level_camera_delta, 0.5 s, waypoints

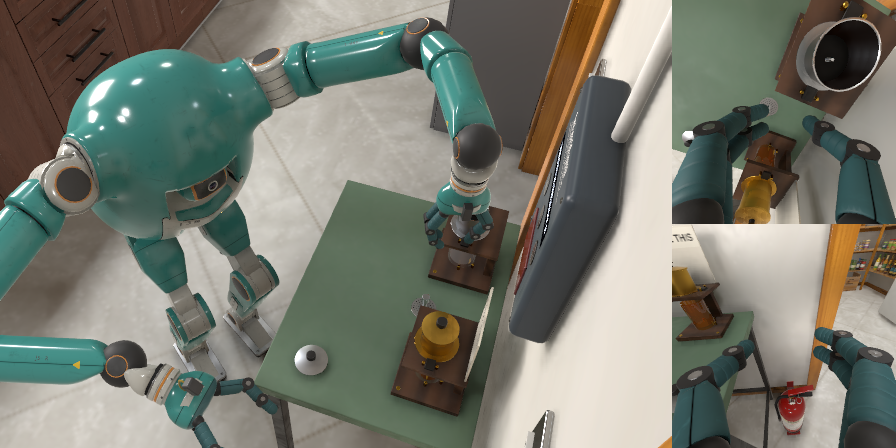R -122 978 360, 89 28 -35, -37 1 -93, 66, tips 0 -42 146, 12 41 146, -12 41 147. L 216 927 701, -1 100 1, 100 1 1, 37, tips 0 29 145, 12 -24 146, -12 -25 146. Base. Camera 1098, 0 78 62, 100 0 0

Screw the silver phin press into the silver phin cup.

R500500500500500500501t500500500i500500500 L467575456499469499483t500490499i500506499m500506499 B500500500
